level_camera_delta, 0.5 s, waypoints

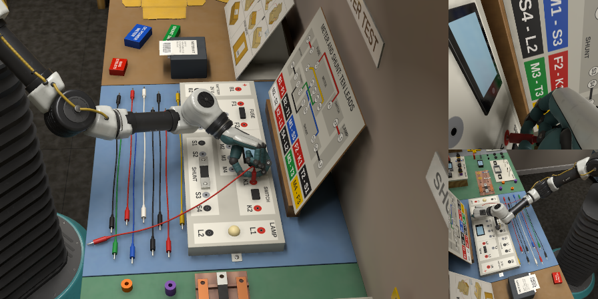R 110 1079 1017, 18 72 -67, 98 -15 10, 0, tips 14 37 106, 18 57 109, 7 45 63, -10 43 56, -22 42 51. Base. Camera 1131, 2 69 72, 100 -3 0

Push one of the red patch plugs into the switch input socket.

R500518501502468496500t507527480i507472475m500500500r500500499l500500500 B500500500
